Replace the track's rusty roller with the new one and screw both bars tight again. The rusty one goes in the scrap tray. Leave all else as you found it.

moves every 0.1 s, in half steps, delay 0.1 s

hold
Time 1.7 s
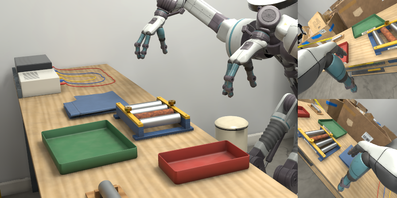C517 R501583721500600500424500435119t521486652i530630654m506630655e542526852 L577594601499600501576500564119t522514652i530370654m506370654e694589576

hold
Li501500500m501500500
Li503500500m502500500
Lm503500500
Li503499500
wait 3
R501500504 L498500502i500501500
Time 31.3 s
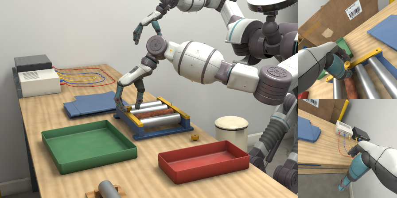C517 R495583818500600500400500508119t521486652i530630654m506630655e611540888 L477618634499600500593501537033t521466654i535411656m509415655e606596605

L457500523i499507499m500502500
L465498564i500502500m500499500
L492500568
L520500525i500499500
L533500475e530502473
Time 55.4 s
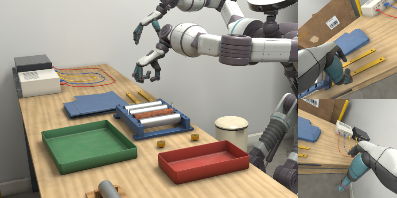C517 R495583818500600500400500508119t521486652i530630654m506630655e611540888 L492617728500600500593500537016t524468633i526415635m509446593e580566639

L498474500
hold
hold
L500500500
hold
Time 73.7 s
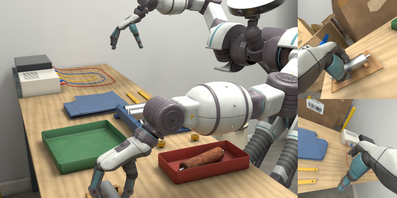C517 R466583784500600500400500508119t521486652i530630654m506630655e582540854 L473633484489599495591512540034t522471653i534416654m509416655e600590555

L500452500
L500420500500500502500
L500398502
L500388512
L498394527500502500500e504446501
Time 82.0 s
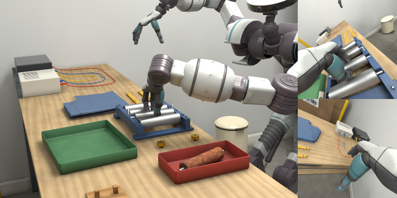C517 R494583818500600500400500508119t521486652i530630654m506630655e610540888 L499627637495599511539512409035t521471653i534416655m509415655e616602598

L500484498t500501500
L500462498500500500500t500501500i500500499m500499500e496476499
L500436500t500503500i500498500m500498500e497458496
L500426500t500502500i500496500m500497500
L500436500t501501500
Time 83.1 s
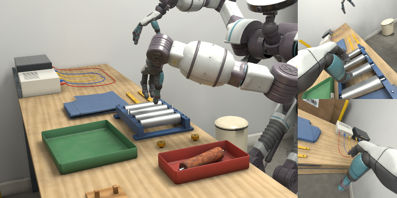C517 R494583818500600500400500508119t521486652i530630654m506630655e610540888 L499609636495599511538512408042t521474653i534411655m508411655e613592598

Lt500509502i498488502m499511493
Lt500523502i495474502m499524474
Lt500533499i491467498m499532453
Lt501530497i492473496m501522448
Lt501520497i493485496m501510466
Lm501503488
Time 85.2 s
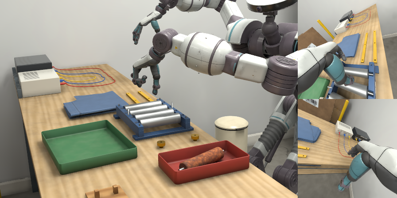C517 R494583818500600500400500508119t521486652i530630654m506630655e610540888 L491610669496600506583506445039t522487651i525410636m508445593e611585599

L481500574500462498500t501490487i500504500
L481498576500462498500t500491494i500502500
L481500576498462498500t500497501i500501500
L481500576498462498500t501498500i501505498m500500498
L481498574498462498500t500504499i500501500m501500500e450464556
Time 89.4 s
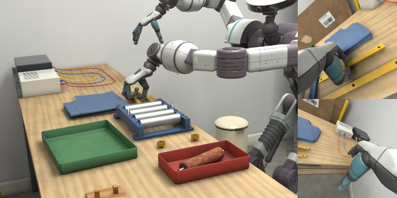C517 R494584818500600500400500508119t521486652i530630654m506630655e610541888 L477638722500600500594500533004t524460633i527427635m508446586e576581640

L500398484e507442495
L499404466m501500497e514450484
L496430434500498500500e525466464
L496456410m500499498
L496482395
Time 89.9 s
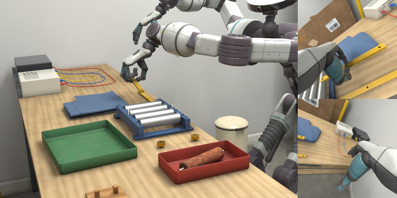C517 R494583818500600500400500508119t521486652i530630654m506630655e610540888 L477615715500600500594500533003t524460633i527427636m509446581e580568636

L498496391500498500500m500498498
L496500391e538506444
L496500393500498500500e539502448
L498498393e539506450
L498496393500498500500e538508454
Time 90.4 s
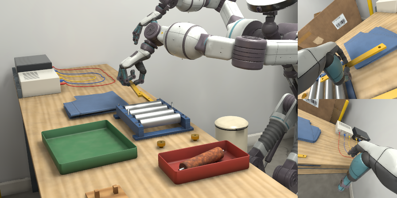C517 R494584818500600500400500508119t521486652i530630654m506630655e610541888 L476613686500600500594500534004t524460633i527427636m509444578e590569621

L498500391e536506458
L496500391500498500500e536508460
L496500393e537510462
L496502393500498500500e533508467
L497496397e530502471
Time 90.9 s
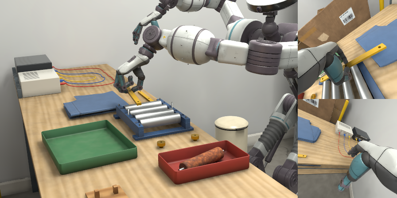C517 R494584818500600500400500508119t521486652i530630654m506630655e610541888 L475613658500600500593500536004t524460633i527427636m509444578e600572609

L498500407e525508476
L498506432e518506483
L499514456498498500500e514510488
L500520476e507512493
L500524488e503514495
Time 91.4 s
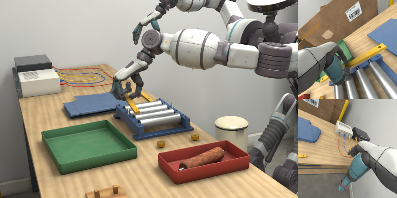C517 R494583818500600500400500508119t521486652i530630654m506630655e610541888 L474614637500600500593500537004t524460633i527427636m509444578e606573604

L499524496e502512498
L500524500e504512497
L500512502e498508500
Le500502500
hold
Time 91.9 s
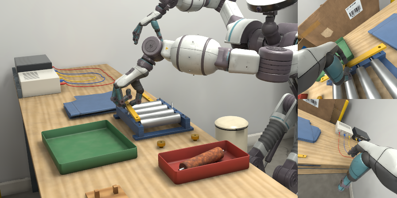C517 R494583818500600500400500508119t521486652i530630654m506630655e610540888 L474620635500600500593500537004t524460633i527427636m509444578e607577603

L500498500
hold
hold
Lt502494498i501506496
hold
hold
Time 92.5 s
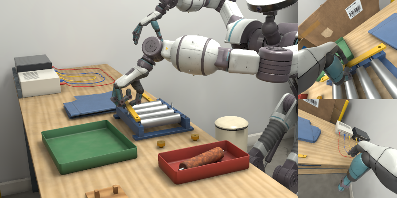C517 R494584818500600500400500508119t521486652i530630654m506630655e610540888 L474620635500600500593500537004t524460633i527427636m509444578e607577603

L500500502498496498500
L499500504491490497500
L497502507489490496500
L499506504491494497500
L500510500
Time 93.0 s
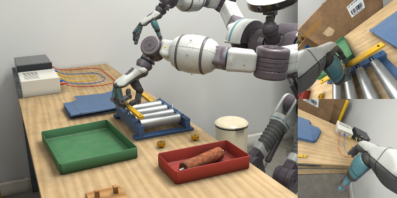C517 R494583818500600500400500508119t521486652i530630654m506630655e610540888 L474620636502600495591500542004t525460633i527427635m509444578e604575605

L502512500500500500500
L500512500
L500510500
L500510500
L500510500
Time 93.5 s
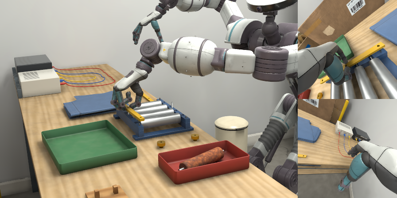C517 R494583818500600500400500508119t521486652i530630654m506630655e610540888 L474623635503600494590500543004t525460633i527427635m509444578e604576605

hold
hold
hold
hold
L500500502500504500500
L502500500500508500500e505496495
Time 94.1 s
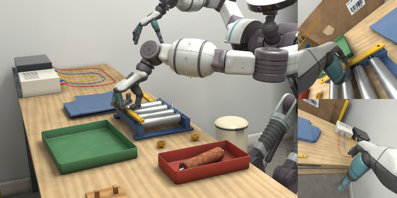C517 R494583818500600500400500508119t521486652i530630654m506630655e610540888 L474625635502600494591500543004t525460633i527427635m509444578e604577605

L502504500e507496495
L500508500500502500500
L500510500
L500512500
L500512500
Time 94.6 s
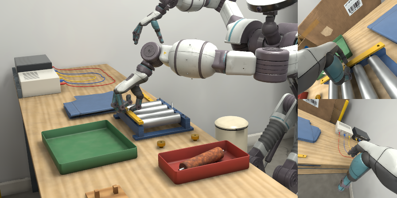C517 R494583818500600500400500508119t521486652i530630654m506630655e610540888 L474626636502600494592500539004t525460633i527427635m509444578e605577605

L500512500
L500508500
hold
L500504500
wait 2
Lt500496499i500504498
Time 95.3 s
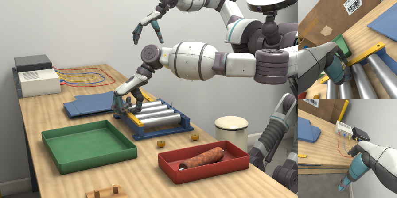C517 R494583818500600500400500508119t521486652i530630654m506630655e610540888 L474628636502600494592501539005t525461633i527427635m509444578e605579605

Lt500499500i500501500
L500502500t500501500i500499500
hold
Lt500501500i500499500
L500498500t500501500i500499500
L500480500t501504500i500496500
L500454502t500508501i499490500m500501505
L502428512t500506500i499492500m500502509e495462507
L506416527t499502499i499495500m499501510e497450509
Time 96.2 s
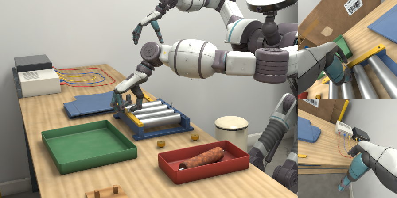C517 R494584818500600500400500508119t521486652i530630654m506630655e610540888 L474624636502600494592500539012t525466634i527421635m509444579e604577605

L511434561t499499499i499499500m499501509e492460513
L516464591502502500500e483476519
L518490606m500500504e479490521
L520496608502500500500e477490524
L521500610502500502500e476490526
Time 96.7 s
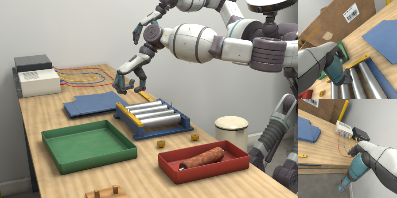C517 R494583818500600500400500508119t521486652i530630654m506630655e610541888 L477611653502600494592500538016t524467633i526416635m508446592e601569609

L520500608502502502500e474490528
L520500608504502499500
L520502608
L521502610e468494539
L521500610502502500500e466488544
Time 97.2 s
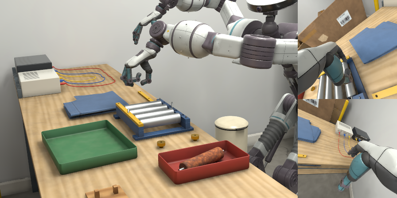C517 R494583818500600500400500508119t521486652i530630654m506630655e610540888 L483611682501600497593500538016t524467633i526416635m508446593e594567617

L520498608e466490546
L520500608504500499500e463498550
L520500608504500501500e468472553
L520508606e472456557
L519528596e472478553
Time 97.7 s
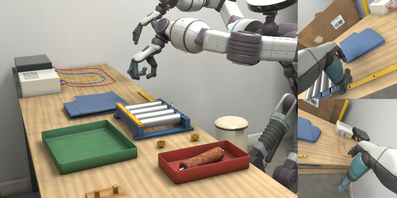C517 R494584818500600500400500508119t521486652i530630654m506630655e610541888 L489611711501600499593500537016t524467633i526416635m508446593e585563630

L516554580502502500500e472514543
L509584547e477552522
L502590516e485568506
L502578502
L502552500
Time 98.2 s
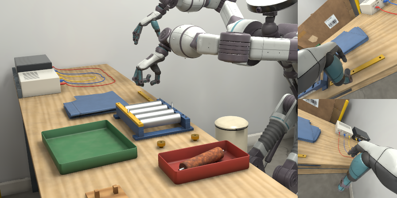C517 R494584818500600500400500508119t521486652i530630654m506630655e610541888 L492627728501600499593500537016t524467633i526416635m508446593e578568639

L502526500
L500508500
hold
hold
hold
L502510500500502502500
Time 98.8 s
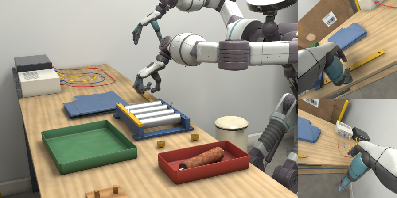C517 R494583818500600500400500508119t521486652i530630654m506630655e610540888 L492634728500600500593500536016t524467633i526416635m508446593e578573639

L504522497
L504530497
L502530500t500499500i500501500
L502530502t500495500i500505500
L500524500e500528498
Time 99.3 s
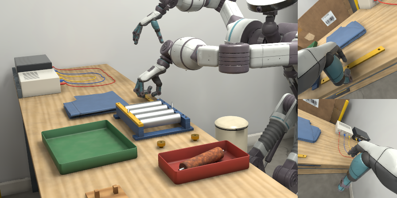C517 R494583818500600500400500508119t521486652i530630654m506630655e610540888 L493638728500600500593500536016t524467633i526416635m508446593e578577638

L500514500i500505500
Li500505500
Lt500499500i500504501
Lt500498500i500504501
Lt500497500i500504500
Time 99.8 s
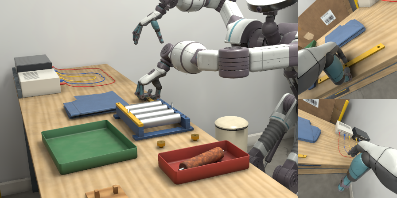C517 R494583818500600500400500508119t521486652i530630654m506630655e610540888 L493642728499600500593501536007t524462633i526424635m508446593e578581637

Lt500496500i500505500
Lt500500499i500501499
Lt501498498i501502498m500500497
Lt501496498i501504498m500501496
hold
L500498500t500495499i500505499m500500496
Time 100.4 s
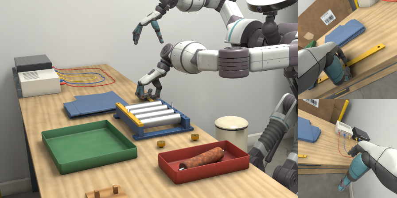C517 R494583818500600500400500508119t521486652i530630654m506630655e610540888 L493642728499600500593500536004t524461632i527426634m508446590e578581637

L500480500m500500496
L500456500m500500496
L500424500t501494498i501506498m500500496e504460497
L501404496e506448497
L505398481m500500496e514444486
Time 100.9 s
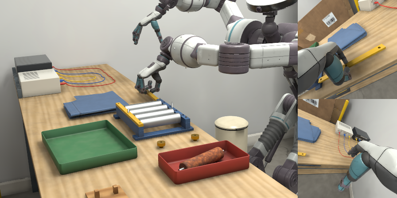C517 R494584818500600500400500508119t521486652i530630654m506630655e610541888 L493631728499600500593501536003t524460633i527427635m508446584e578576637

L512406460e527438468
L522434430m500499497e542448445
L531460410e554472427
L535484398502498498500e561490420
L535498396m500499499e564506417
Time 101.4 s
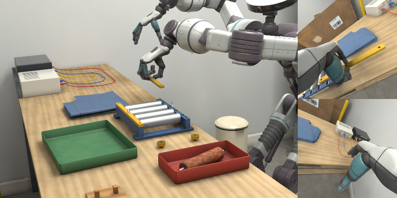C517 R494584818500600500400500508119t521486652i530630654m506630655e610541888 L498613712499600500593501536004t524460633i527427636m508445580e587563627

L535500396e569504421
L535504396e570512425
L535494396500498500500e574502430
L537502397e575510434
L535496396e580504437
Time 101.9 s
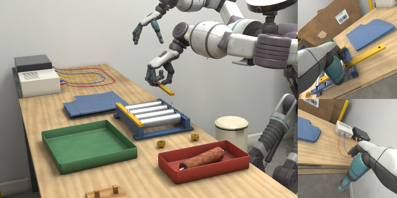C517 R494583818500600500400500508119t521486652i530630654m506630655e610541888 L507613684499600500593500537004t524460633i527427636m508444579e605565606

L535504398
L534498402
L531500408500498498500
L524506430e552510470
L515514455e535508480
